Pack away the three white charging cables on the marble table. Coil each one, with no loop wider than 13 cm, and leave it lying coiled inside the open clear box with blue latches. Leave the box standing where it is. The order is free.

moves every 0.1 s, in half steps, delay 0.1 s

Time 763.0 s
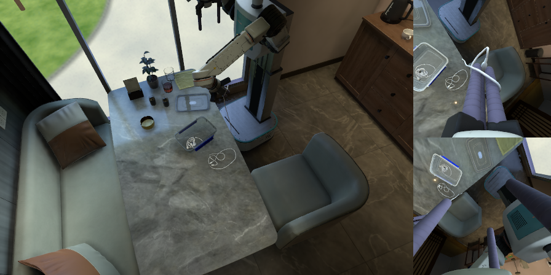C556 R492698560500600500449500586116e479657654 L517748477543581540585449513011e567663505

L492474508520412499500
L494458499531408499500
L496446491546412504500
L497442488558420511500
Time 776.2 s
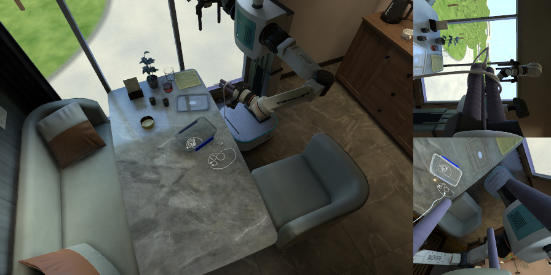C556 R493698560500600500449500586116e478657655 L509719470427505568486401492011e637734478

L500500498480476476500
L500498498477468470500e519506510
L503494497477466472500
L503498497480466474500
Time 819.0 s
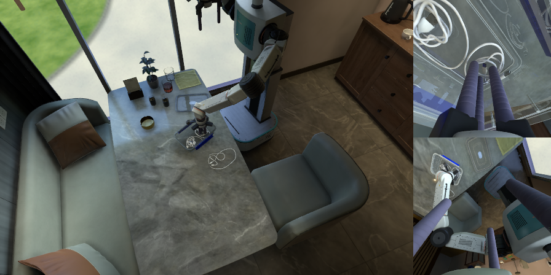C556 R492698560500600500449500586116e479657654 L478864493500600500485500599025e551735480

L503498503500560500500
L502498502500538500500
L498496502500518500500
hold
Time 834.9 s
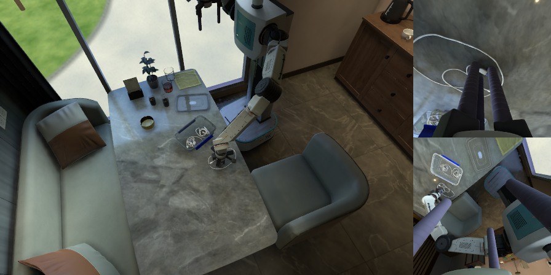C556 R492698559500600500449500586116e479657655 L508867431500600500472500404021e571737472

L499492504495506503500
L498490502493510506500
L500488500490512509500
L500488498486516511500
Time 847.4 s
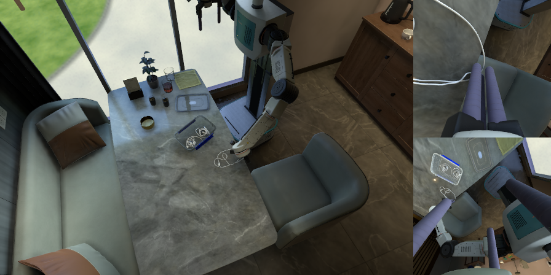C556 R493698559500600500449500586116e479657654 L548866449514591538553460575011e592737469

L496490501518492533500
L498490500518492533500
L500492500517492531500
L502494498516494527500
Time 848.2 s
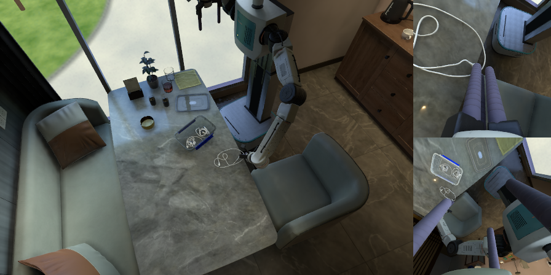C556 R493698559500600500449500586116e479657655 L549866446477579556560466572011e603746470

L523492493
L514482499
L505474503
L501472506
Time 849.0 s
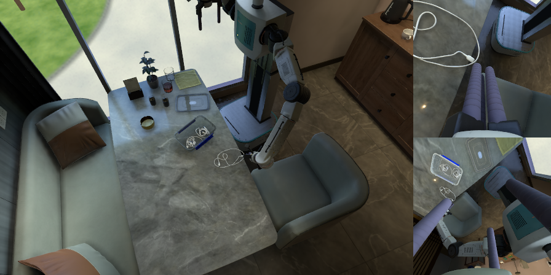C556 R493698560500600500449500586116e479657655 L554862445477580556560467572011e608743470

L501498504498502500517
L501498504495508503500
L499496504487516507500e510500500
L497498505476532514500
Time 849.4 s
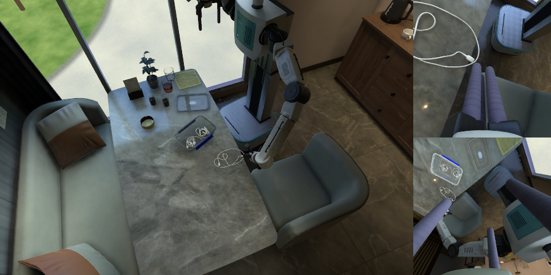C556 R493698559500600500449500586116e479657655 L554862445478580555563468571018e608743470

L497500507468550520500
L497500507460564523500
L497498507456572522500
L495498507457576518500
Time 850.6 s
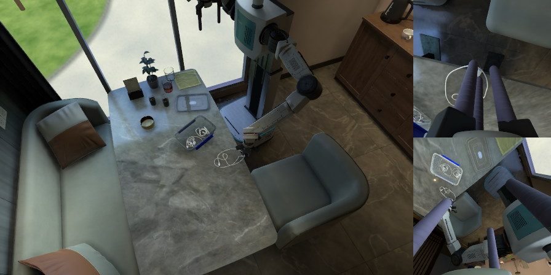C556 R493698560500600500449500586116e479657655 L551862447500600502566502425028e622736473

L499498504498582500500
L498498502500580500500e498506500
L498498502500578500500
L503500503500578500500
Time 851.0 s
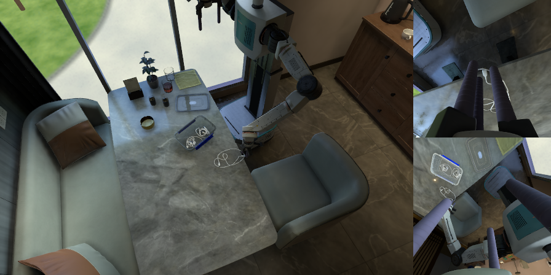C556 R493698560500600500449500586116e479657655 L550862447500600500508500400028e623736473

L501498504500580500500
L499500504498580500500
L499498504498578500500
L499498504500578500500
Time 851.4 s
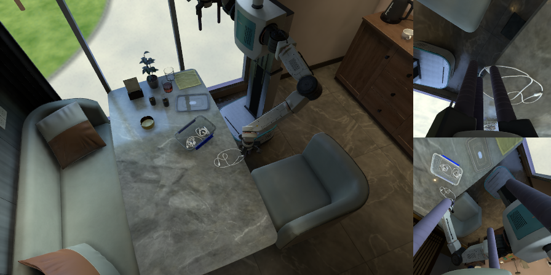C556 R493698560500600500449500586116e479657655 L550863448500600499449499414028e623737473

L499498504500578500500
L501498504500580500500
L501498504500580500500
L501500504500578500500e498504500
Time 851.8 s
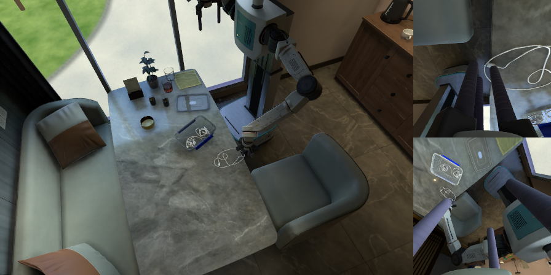C556 R493698560500600500449500586116e479657655 L550863448500600500409500458028e622736473

L501500504500578500500
L501498504500580500500
L497496503500578500500
L498498502500576500500
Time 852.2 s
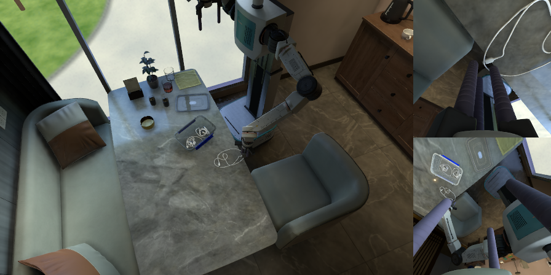C556 R493698560500600500449500586116e479657655 L550864448500600500402500517028e622737473

L501500504500564500500
L501498504500542500500
L501498504498522502500
hold
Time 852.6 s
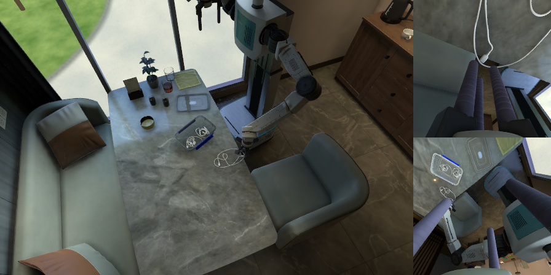C556 R493698560500600500449500586116e479657655 L550864449500600501420500560028e622737472

L502498502500502500500
L500496502
hold
L498498502501502496497
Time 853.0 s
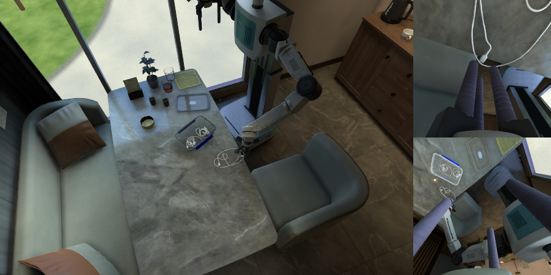C556 R493698560500600500449500586116e479657655 L550864449499600501422499563028e622737473

L496498499501506487500e465510491
L489496498504510481492
L487498497506514474500
L485498495507516470496
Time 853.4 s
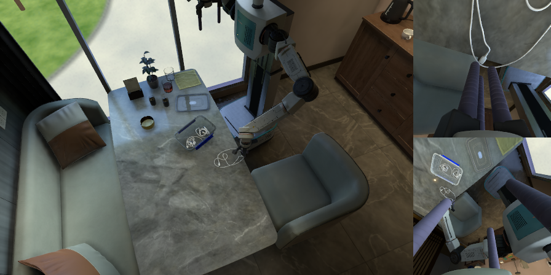C556 R493698560500600500449500586116e479657655 L549864448508600502425504567020e616738471

L485496495507516470500
L485494495505516470496
L487494495505516470500
L489496496506514474500
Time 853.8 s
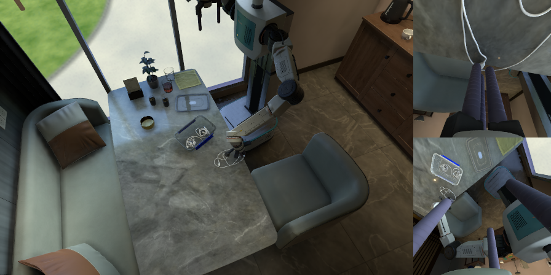C556 R492698559500600500449500586116e479657655 L545864446531595505437516576012e597740469

L491500498504510483500
L496506499500506490500
L500512500499502496500
L503512503500498500503
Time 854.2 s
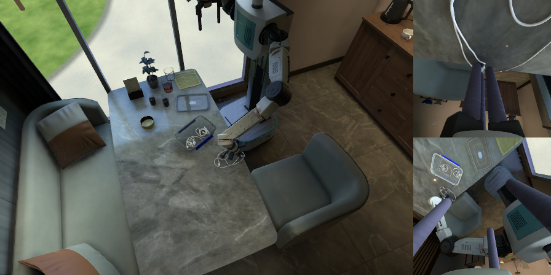C556 R492698560500600500449500586116e479657655 L543864445545589505446522581012e584742470

L509504504500494500500
L512498506500490500500
L515500505500490500495
L515500505500490500500
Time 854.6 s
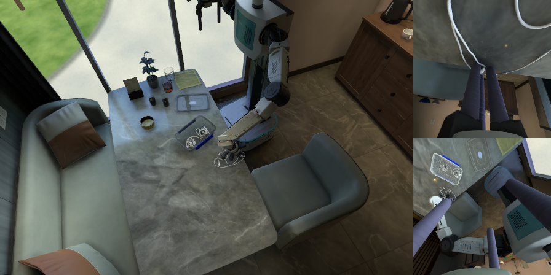C556 R493698560500600500449500586116e479657655 L544866446545589508443522579015e583743470

L518500506500488500500
L512498506500490500511
L507496505
L502496502498500500519
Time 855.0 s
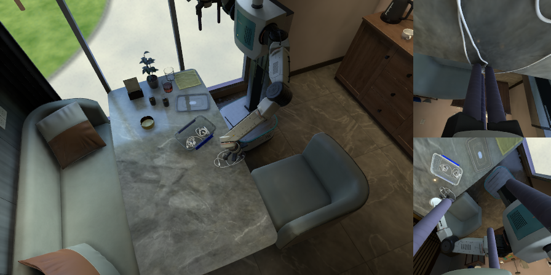C556 R493698560500600500449500586116e479657655 L546866446544589511437522574011e585743470

hold
L499498496
L500498502
L507500505500498500500
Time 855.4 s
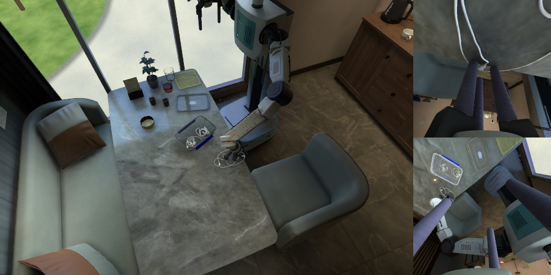C556 R493698560500600500449500586116e479657655 L547866447544589510437522574030e586742470

L518502506500494500500
L531506509500492500500
L540512512502494500500e522512499
L546518512502496498500
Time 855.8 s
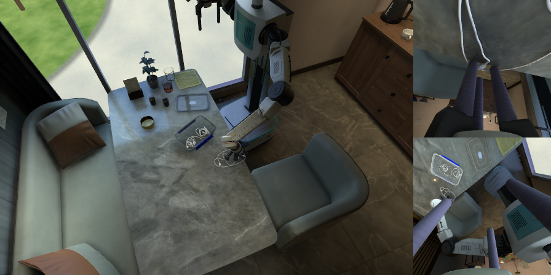C556 R492698560500600500449500586116e479657655 L549866447543590511434522572030e588742469

L539510510
L533500509
L529498510
L522490507
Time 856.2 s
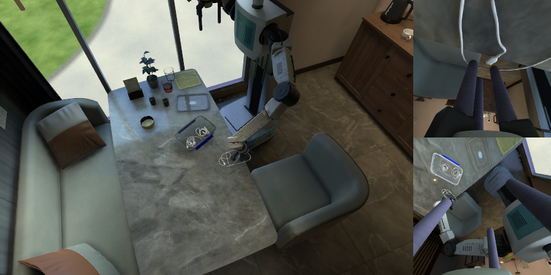C556 R493698559500600500449500586116e479657655 L558869449544589513433522571030e595742469

L509476504
L494472501499498506500
L485480499496496517500
L484490500491496525500
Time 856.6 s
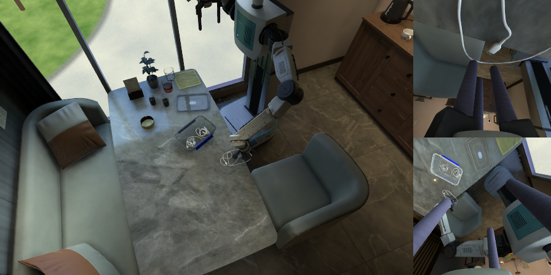C556 R492698560500600500449500586116e479657655 L560865449542590513432521570030e600740469

L482496500488494529500
L478496501489494531500
L477496499489494533500
L477494497491494531500
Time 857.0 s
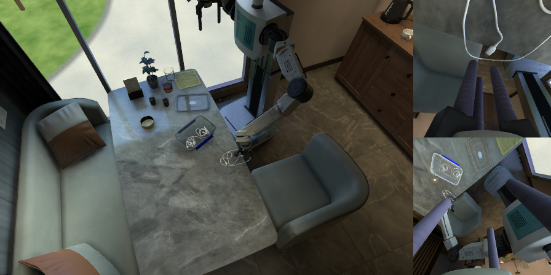C556 R493698560500600500449500586116e479657655 L556865449521597507426512566030e612738470

L481494498492496528500
L485496499493498522500
hold
L498496502498500502500
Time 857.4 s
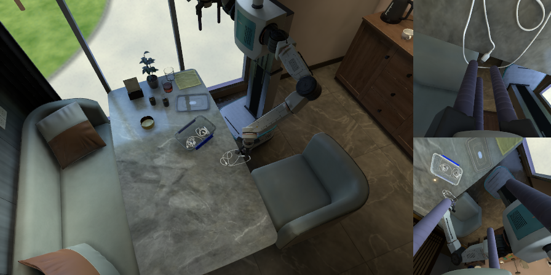C556 R493698560500600500449500586116e479657655 L551864448501600501423500564030e622737473

hold
hold
L496498501502506491495
L492498500504512483489
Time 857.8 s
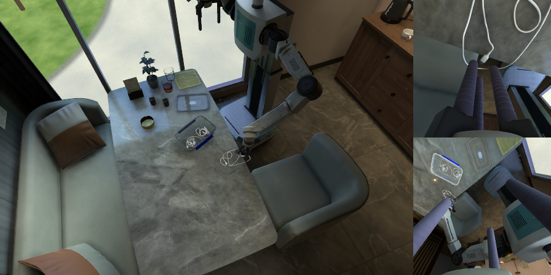C556 R492698560500600500449500586116e479657655 L551864448500600500423500564030e623737473

L485498499505516476500e429510483
L483498498506520472495e419512486
L481496496505522470500
L483496496505522470496
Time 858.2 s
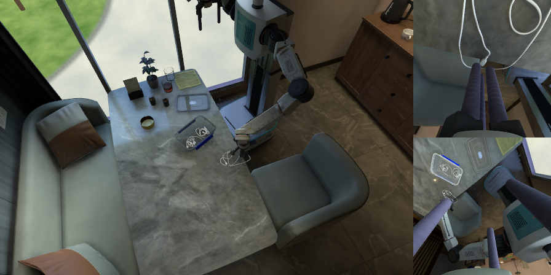C556 R492698560500600500449500586116e479657655 L548864447517599503432509572014e610738470

L485498497504518474500
L489500498504514481500
L496508499502508489500
L500514502
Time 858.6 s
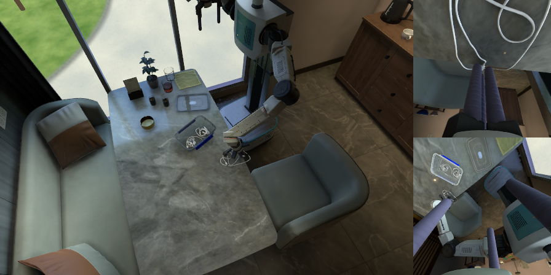C556 R492698560500600500449500586116e479657655 L545864446536593504445518582010e593740469

L510510506500488500500
L514500509500476500500
L519498510500474500500
L519498510500476500510
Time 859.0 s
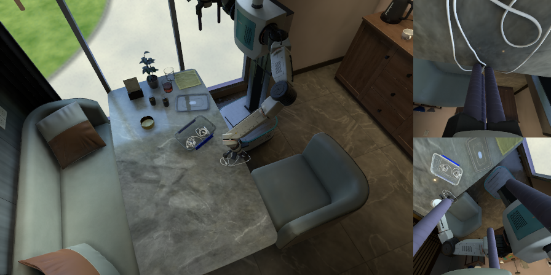C556 R493698560500600500449500586116e479657655 L546866447537593507439518577010e591741469

L514498507500484500500
L510496506500494500518
L505492505499498504500
L503492497496500509500
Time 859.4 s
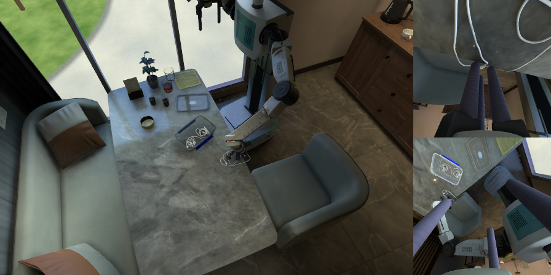C556 R493698560500600500449500586116e479657655 L549866449536593512430518570028e594741469

L502492500494500518500
L502492502492500527500
L503490503491500531500e577496507
L503492505491500531500e581498512
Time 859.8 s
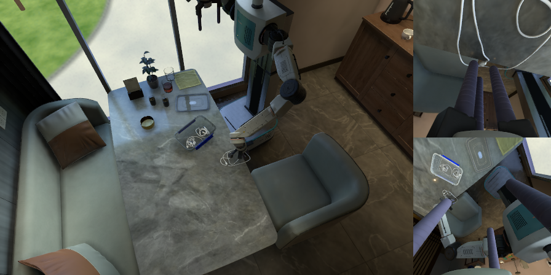C556 R492698559500600500449500586116e479657655 L549865448523597508428512569028e604738469

L503496503490500529500
L500496502491500525500
L500496502495500515500
hold
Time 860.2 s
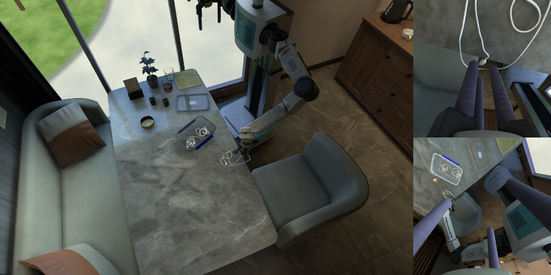C556 R493698560500600500449500586116e479657655 L550864448502600501427501568028e620738472

hold
hold
L501498504
hold
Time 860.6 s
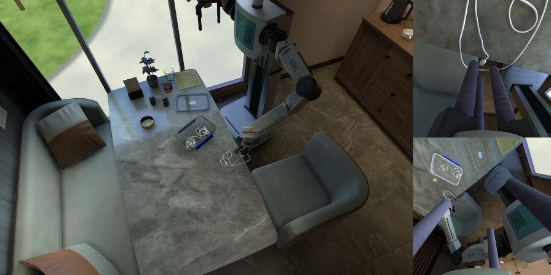C556 R492698560500600500449500586116e479657655 L550864448500600500427500568028e622737472

hold
hold
hold
hold
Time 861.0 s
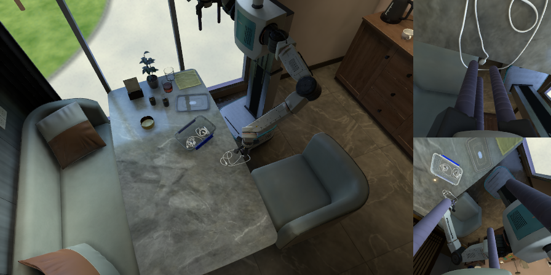C556 R493698560500600500449500586116e479657655 L550865448500600500427500568028e622738472

hold
hold
hold
L502506500500504500500
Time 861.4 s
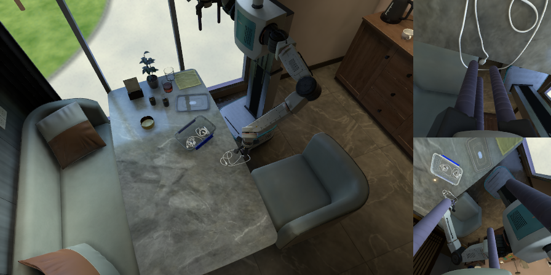C556 R493698560500600500449500586116e479657655 L550865448500600500427500568028e622738472

L503516495500508500500
L503522497
L502524502
L500522502
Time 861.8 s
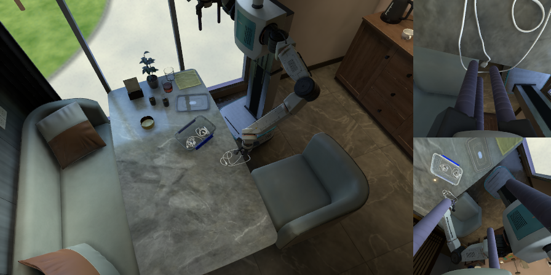C556 R493698560500600500449500586116e479657655 L550868447500600501429499571028e619738472

L500518502498500500487
L498510502
L496502501500500500481
hold
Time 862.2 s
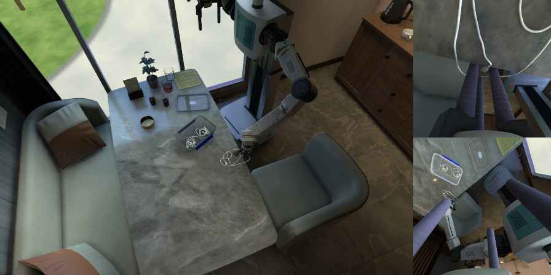C556 R493698560500600500449500586116e479657655 L550873447500600500429500571016e616740471

L496496501
hold
L496496501500500502494
hold
